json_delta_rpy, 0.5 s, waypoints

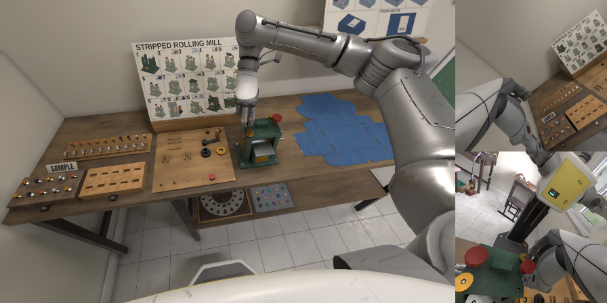R 571 -150 201, -1 -1 -100, -95 31 0, 26, tips 15 29 134, 26 72 135, 6 71 135, -11 47 60. L 435 517 445, 0 0 -100, -100 0 0, 104, tips 9 10 133, 25 -112 135, 6 -113 135, -11 -113 131. Base. Head -9 51. Camera 130 -10 600, 61 -10 -78, -16 -99 0

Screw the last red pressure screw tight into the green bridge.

{"right": {"position": {"x": -0.9, "y": -1.1, "z": -0.2}, "rotation": {"roll": 0.7, "pitch": -0.5, "yaw": -41.7}, "grip": 0.10, "thumb": {"thumb_x": -1.0, "thumb_y": 23.5, "thumb_z": -8.0}, "index": {"index_x": -2.0, "index_y": -13.1, "index_z": -3.0}, "middle": {"middle_x": 0.1, "middle_y": -10.3, "middle_z": -3.9}, "ring": {"ring_x": 0.0, "ring_y": -0.7, "ring_z": 0.3}}, "left": {"position": {"x": 0.0, "y": -0.7, "z": 0.3}, "rotation": {"roll": 0.1, "pitch": 0.0, "yaw": 0.0}}, "base": {"forward": 0.0, "left": 0.2, "turn_left": 0.0}}
